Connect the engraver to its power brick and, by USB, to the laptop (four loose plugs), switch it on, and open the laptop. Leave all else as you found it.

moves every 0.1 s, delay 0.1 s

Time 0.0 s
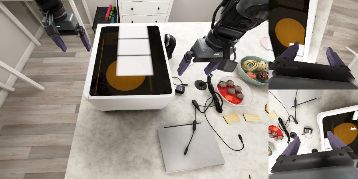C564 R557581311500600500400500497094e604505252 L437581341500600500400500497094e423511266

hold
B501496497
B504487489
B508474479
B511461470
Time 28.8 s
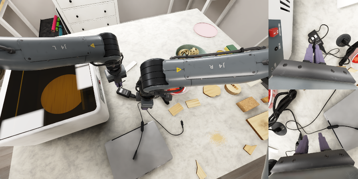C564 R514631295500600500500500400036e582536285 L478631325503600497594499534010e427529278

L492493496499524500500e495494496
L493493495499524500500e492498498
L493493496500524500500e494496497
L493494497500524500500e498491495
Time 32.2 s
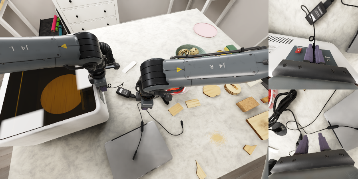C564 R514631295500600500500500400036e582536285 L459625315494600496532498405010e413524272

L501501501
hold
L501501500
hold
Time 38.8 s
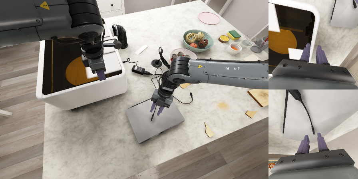C564 R529641288479588457590500457029e601547281 L464598317493600496532498405024e420511265

hold
hold
R501500501
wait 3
R498510495498499500492e496502503
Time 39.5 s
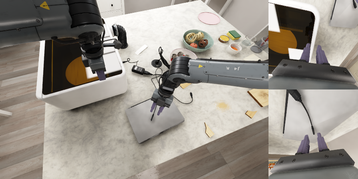C564 R529641288479588457590500457029e601546281 L464598317493600496532498405024e420511265

R496520490497498501488
R495522488497498501500
R496519490498499501500
R497515493
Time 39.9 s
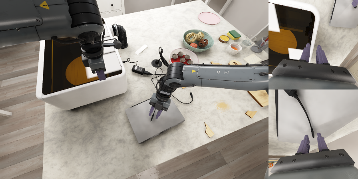C564 R528649284480586453591500459027e599550282 L464597317493600496532498405024e420511265

R497512494
R498507496
hold
hold
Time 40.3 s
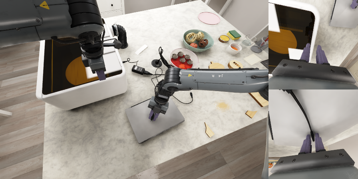C564 R527653282479586453591500459017e599554283 L464597317493600496532498405024e420511265

R500500500500500500483
hold
hold
hold
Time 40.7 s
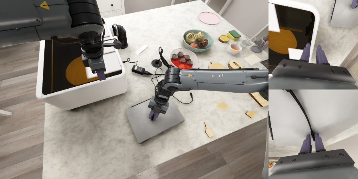C564 R527653282479586453591500459015e599554283 L464597317493600496532498405024e420511265

hold
hold
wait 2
R500486501
R498472504
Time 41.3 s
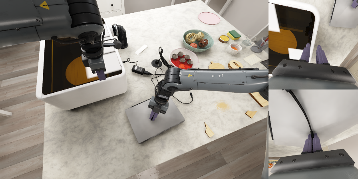C564 R527653282479586453591500459007e599554283 L464597317493600496532498405024e420511265

R493470518502501502500
R487475530503503504500
R483480536505505506500e496491500
R482484537507506508500
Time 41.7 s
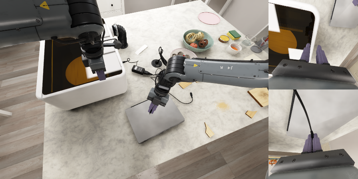C564 R522640291474586457590505457007e599548282 L464597317493600496532498405024e420511265

R484488533509508510500
R486491529511510512500
R487493528512510513500
R487493527512510513500
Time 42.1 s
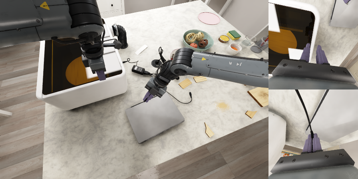C564 R515635306456586474581526448007e603549281 L464598317493600496532498405024e420511265

R487492527513510512500
R488492527513510511500
R488492526513510511500e514510492
R489492525513510512500e515511491
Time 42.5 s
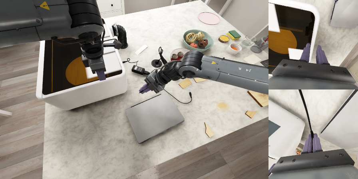C564 R510632318439579497567549444007e611554277 L464598317493600496532498405024e420512265

R490492524513510511500
R491492522514510511500
R491492521514510511500
R493492520514510510500
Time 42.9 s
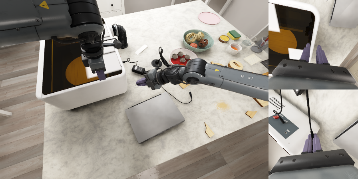C564 R505628328428566522548570448007e616559274 L464597317493600496532498405024e420511265

R493492519515510510500
R494493517515510510500
R494493515515510509500
R495492515515510509500
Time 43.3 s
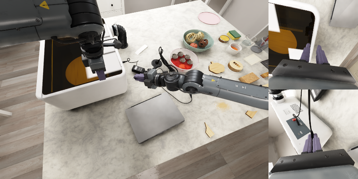C564 R502625335425550543531585457007e619567271 L464597317493600496532498405024e420511265

R496492514515510509500e496519501
R497493514515510508500
R497493514515510508500
R496493513516510508500
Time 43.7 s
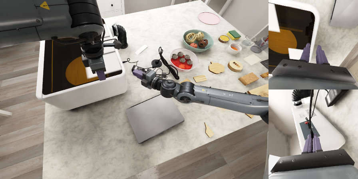C564 R500621343429525565513596477007e618576271 L464598317493600496532498405024e420511265

R496492512516510508500
R497493511515509507500
R499496507509505504500
R499499502503502501500
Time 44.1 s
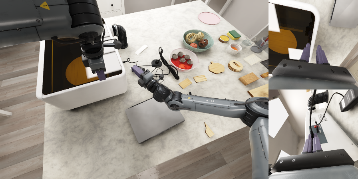C564 R499618348437502578500600497007e612588273 L463598317493600496532498405024e420511265

hold
hold
R493499503500499500500
R486499506500498500500
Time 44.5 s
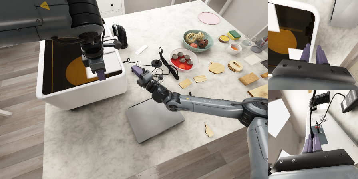C564 R499618348438501578500600498007e610590274 L464598317493600496532498405024e420511265

R483499507500497500500
R484500507500497500500e488498508
R489500504e490498507
R494500500
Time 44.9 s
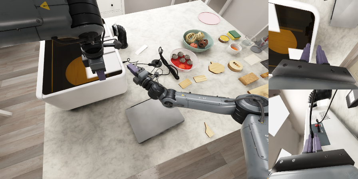C564 R492618351435501576500600499007e605590277 L464598317493600496532498405024e420512265

R495500497500500500500
R495500498
R495500498
R495500498
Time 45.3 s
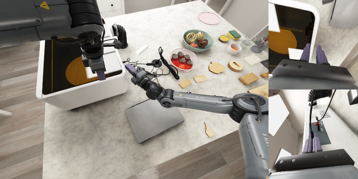C564 R490618350435501576500600499007e603590278 L464597317493600496532498405024e420511265

R495500498
R496500499
R498500499
hold
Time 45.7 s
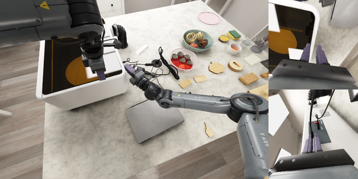C564 R488618349435501576500600499007e602590278 L464598317493600496532498405024e420511265

R502500501
R505500502
hold
hold
hold
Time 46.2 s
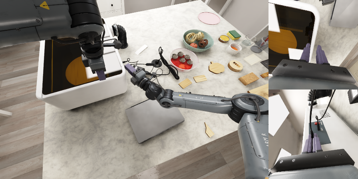C564 R489618350435501576500600499007e603590278 L464598317493600496532498405024e420511265

hold
R506500502
R513500502
R524500496
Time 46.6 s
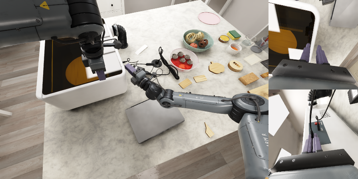C564 R490618350435501576500600499007e604590278 L463598317493600496532498405024e420511265

R529500490e523493487
R520500492
hold
R499500500
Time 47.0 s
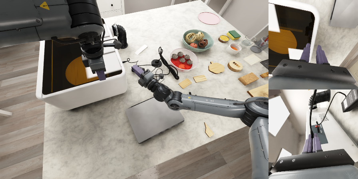C564 R500618348435501576500600499007e612588273 L464598317493600496532498405024e419512265

hold
hold
hold
R491500504
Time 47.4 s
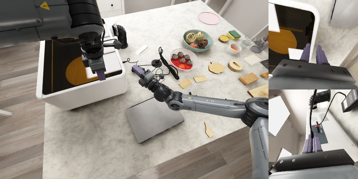C564 R500618348435501576500600499007e612588273 L464598317493600496532498405024e420512265

R483500507
R480499508499500499500
R482500507
R488500504
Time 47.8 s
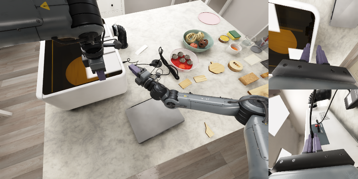C564 R494618350435501576500600498007e607589276 L463598317493600496532498405024e420512265

R493500500
R495500498
R495500498
R494500498
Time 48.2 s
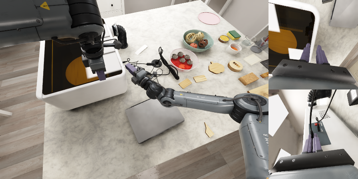C564 R490618351435502576501600498007e604590278 L464598317493600496532498405024e420512265

R495500498
R495500499
R495500499
hold
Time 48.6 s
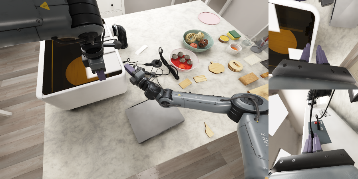C564 R488618350435502576501600498007e602590278 L464598317493600496532498405024e420512265

R497500498
R500500499e501496501
R503500500
hold
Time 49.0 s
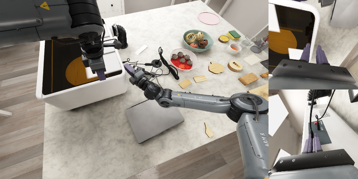C564 R487618350435502576501600498007e602590279 L464598317493600496532498405024e420512265

hold
hold
R501500500
hold
R501500500
hold
R500500500
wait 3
R500500500500500500514
hold
hold
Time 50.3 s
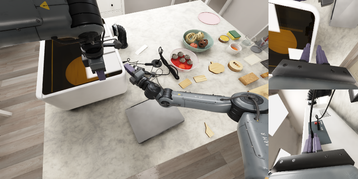C564 R487618350435502576501600498007e602590279 L464598317493600496532498405024e420511265

hold
hold
hold
R502500498
R511499491499500499500
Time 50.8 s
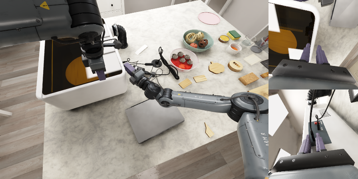C564 R487618350435502576501600498021e602590279 L464598317493600496532498405024e420511265

R519498486497500498500
R519496489493500494500
R515495493488499490500
R514493496487500489500
